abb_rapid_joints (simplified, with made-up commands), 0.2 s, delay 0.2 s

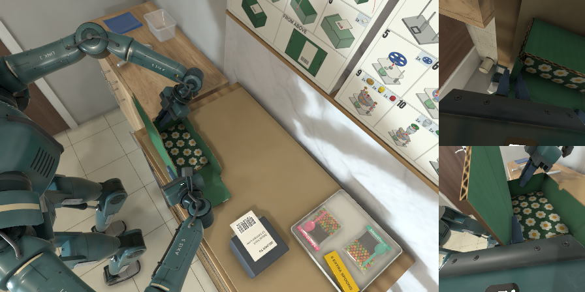R joints 75 65 -94 104 -26 50 -94, 412 -134 81, -5 93 -37, 100 7 2, 3. L joints 101 1 -128 52 -36 103 46, 452 66 70, -62 11 -77, 6 -98 -18, 12. Torso joints 357. Base. Camera 354 -522 815, 27 46 -85, 88 -47 2
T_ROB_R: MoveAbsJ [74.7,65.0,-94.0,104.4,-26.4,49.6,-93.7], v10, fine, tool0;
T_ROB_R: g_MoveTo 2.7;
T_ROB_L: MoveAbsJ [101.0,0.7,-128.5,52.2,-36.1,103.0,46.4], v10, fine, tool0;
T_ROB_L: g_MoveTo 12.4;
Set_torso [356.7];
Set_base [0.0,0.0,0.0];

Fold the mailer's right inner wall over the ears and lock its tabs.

T_ROB_R: MoveAbsJ [74.7,65.5,-94.1,104.3,-26.7,49.1,-93.6], v20, fine, tool0;
T_ROB_R: g_MoveTo 0.0;
T_ROB_L: MoveAbsJ [100.9,5.8,-125.3,56.3,-35.3,98.5,42.2], v150, fine, tool0;
T_ROB_L: g_MoveTo 0.2;
Set_base [-0.1,-0.2,0.0];
